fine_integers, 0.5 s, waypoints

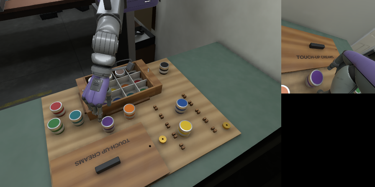R 705 -362 909, 0 0 -100, 70 -71 0, 33, tips 15 12 122, 15 83 123, 6 36 86, -9 31 78, -18 31 69. Base. Camera 1060 -397 1384, -59 30 -75, 45 89 0
70489,-36203,90879,-29068,-11852,52,3254,1494,1208,12219,1505,8312,12297,632,3611,8634,-871,3122,7793,-1756,3119,6867,0,0,0

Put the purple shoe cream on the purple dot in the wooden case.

72009,-36303,88679,-29128,-11797,-31,3215,1428,1259,12227,1493,8337,12299,606,3648,8659,-866,3118,7812,-1766,3252,7042,-16,-17,0
